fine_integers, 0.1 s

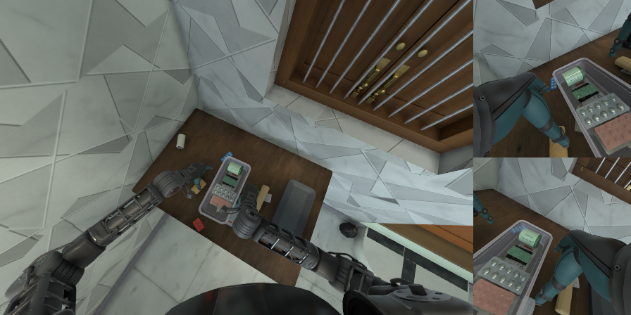R 319 -47 874, 10 16 -98, 85 -52 1, 70, tips 15 -13 123, 15 101 125, 6 43 74, -10 40 66. L 417 126 859, -11 -17 -98, -85 52 0, 72, tips 16 12 123, 15 -106 124, 6 -43 74, -10 -40 66. Base. Head -6 69. Camera 216 -5 1604, 36 -4 -93, -10 -99 0
31947,-4659,87360,-26548,-14863,-2582,6978,1531,-1251,12275,1501,10113,12512,637,4340,7396,-981,4037,6630,41658,12585,85940,14448,-25855,1395,7212,1577,1243,12292,1548,-10592,12364,617,-4348,7415,-984,-4021,6598,0,0,0,-1014,11983

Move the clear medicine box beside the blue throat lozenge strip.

31554,-4802,86097,-26616,-14783,-2594,6975,1543,-1194,12301,1502,10478,12375,639,4342,7407,-983,4037,6621,41692,12520,85984,14453,-25860,1412,7154,1575,1183,12284,1572,-10555,12348,618,-4351,7372,-983,-4021,6608,-8,4,1,-1021,11972
